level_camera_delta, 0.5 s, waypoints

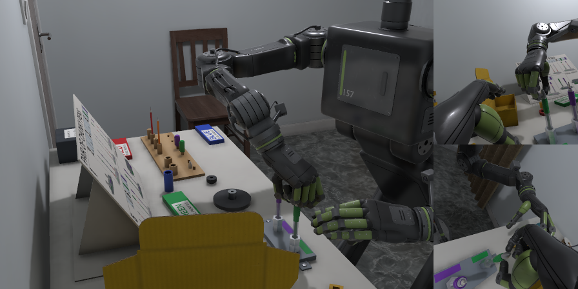R 158 480 781, 0 100 1, 83 0 -56, 9, tips 17 30 106, 18 64 108, 6 44 74, -10 40 66, -22 39 60. L 219 479 696, -72 61 32, 69 66 30, 96, tips 15 12 123, 21 -106 124, 4 -106 125, -13 -107 122, -28 -104 102. Base. Camera 600, 0 40 92, 100 1 0

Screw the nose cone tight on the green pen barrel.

R504500499499390500500t500500500i500501501m500500501r500500500l500500500 L500500500500500500500
